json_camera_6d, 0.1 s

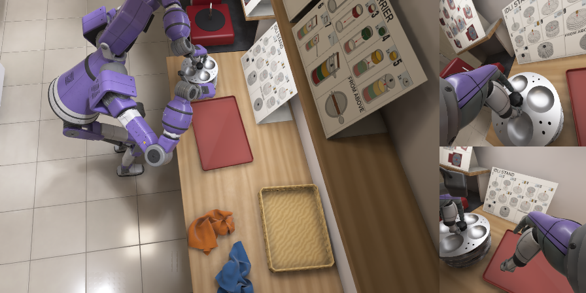R -74 -250 1627, -18 4 98, 96 -21 18, 52, tips 14 1 125, 15 92 126, 6 44 74, -10 40 66. L -99 -401 1738, -7 44 90, -68 64 -36, 28, tips 15 -17 124, 15 -77 126, 7 -44 74, -10 -41 66. Base. Camera 1551, 7 -43 -90
{"right": {"position": [-0.074, -0.250, 1.627], "rotation": [-0.218, -0.976, 0.005, 0.960, -0.214, 0.181], "gripper": 0.052, "thumb": [0.014, 0.001, 0.125], "index": [0.015, 0.092, 0.126], "middle": [0.006, 0.044, 0.074], "ring": [-0.010, 0.040, 0.066]}, "left": {"position": [-0.099, -0.401, 1.738], "rotation": [0.731, 0.634, -0.253, -0.679, 0.637, -0.364], "gripper": 0.028, "thumb": [0.015, -0.017, 0.124], "index": [0.015, -0.077, 0.126], "middle": [0.007, -0.044, 0.074], "ring": [-0.010, -0.041, 0.066]}, "base": [0.000, 0.000, 0.000]}

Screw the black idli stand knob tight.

{"right": {"position": [-0.074, -0.250, 1.627], "rotation": [-0.218, -0.976, 0.005, 0.960, -0.214, 0.181], "gripper": 0.052, "thumb": [0.015, 0.002, 0.125], "index": [0.015, 0.092, 0.125], "middle": [0.006, 0.044, 0.074], "ring": [-0.010, 0.040, 0.066]}, "left": {"position": [-0.099, -0.401, 1.738], "rotation": [0.615, 0.726, -0.307, -0.785, 0.530, -0.320], "gripper": 0.028, "thumb": [0.015, -0.017, 0.124], "index": [0.015, -0.077, 0.125], "middle": [0.007, -0.043, 0.074], "ring": [-0.010, -0.041, 0.065]}, "base": [0.000, 0.000, 0.000]}
